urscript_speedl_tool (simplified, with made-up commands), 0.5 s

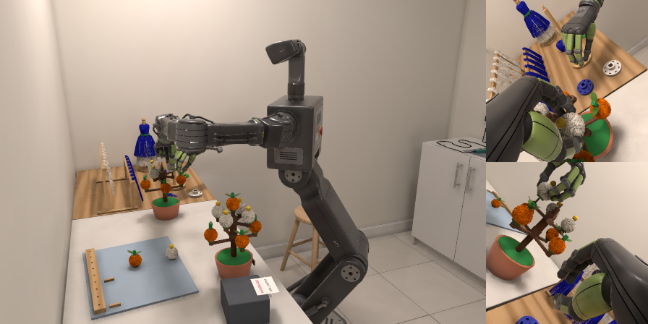R -290 579 1774, -43 78 -45, -40 -61 -68, 20, tips 15 29 124, 24 64 126, 7 65 125, -10 40 66, -22 39 60. L -289 488 1562, 4 100 4, 30 3 -95, 31, tips 16 -22 124, 24 -67 125, 6 -69 125, -10 -43 56, -22 -42 51. Base. Camera 721, 0 29 96, 100 1 0

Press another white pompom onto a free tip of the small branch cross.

right: speedl(in_tool([0.000, 0.000, 0.000, 0.00, 0.00, 0.00]), a=5)
right: rq_move(202)
right: set_thumb([0.000, 0.000, 0.000])
right: set_index([0.000, 0.000, 0.000])
right: set_middle([0.000, 0.000, 0.000])
right: set_ring([0.000, 0.000, 0.000])
right: set_little([0.000, 0.000, 0.000])
left: speedl(in_tool([0.011, -0.001, 0.044, -0.02, -0.09, 0.00]), a=5)
left: rq_move(212)
left: set_thumb([0.000, 0.000, 0.000])
left: set_index([0.000, 0.000, 0.000])
left: set_middle([0.000, 0.000, 0.000])
left: set_ring([0.000, 0.000, 0.000])
left: set_little([0.000, 0.000, 0.000])
set_base([0.000, 0.000, 0.000])
